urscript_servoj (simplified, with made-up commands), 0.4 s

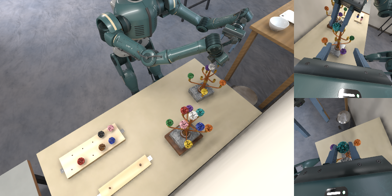R joints 83 -8 -42 48 -113 91 -30, 589 110 267, 12 53 -84, 97 -23 -1, 35. L joints 53 33 -10 82 -83 99 -48, 538 208 270, 14 -86 -49, -99 -16 1, 70. Torso joints 376. Base. Camera 834 -591 945, -42 33 -85, 65 76 -3
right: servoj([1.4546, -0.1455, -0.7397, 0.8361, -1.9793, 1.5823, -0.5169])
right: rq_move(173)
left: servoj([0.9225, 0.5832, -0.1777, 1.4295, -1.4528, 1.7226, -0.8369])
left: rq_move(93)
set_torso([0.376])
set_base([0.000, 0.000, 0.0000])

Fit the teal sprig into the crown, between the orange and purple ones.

right: servoj([1.4203, -0.1356, -0.7533, 0.8609, -1.9840, 1.5635, -0.5172])
right: rq_move(201)
